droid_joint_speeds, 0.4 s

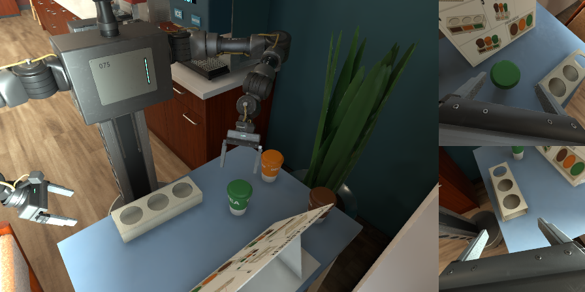R joints 80 81 -86 125 -51 20 -122, 397 -318 187, 11 66 -74, 99 -16 0, 105. L joints 97 51 -109 119 -37 -13 -78, 547 189 180, 41 -49 -77, -76 -65 1, 104. Torso joints 713. Base. Camera 1032 -263 819, -61 46 -64, 59 81 2

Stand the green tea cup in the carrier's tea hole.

[-0.01, 0.00, -0.01, -0.01, 0.01, -0.01, -0.01, 0.04, 0.02, -0.05, -0.06, -0.04, 0.03, -0.10, 0.11, 0.05, 0.004, 0.000, 0.000, 0.000]
